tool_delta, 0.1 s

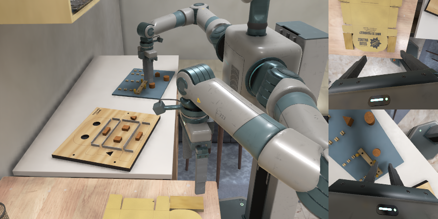R -100 679 1504, 0 100 0, 51 0 -86, 38. L 63 554 633, 0 100 0, -16 0 99, 128. Base. Camera 761, -1 50 87, 100 3 0

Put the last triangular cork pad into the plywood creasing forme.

R544451500500500519500 L500500500500500500500 B500500500
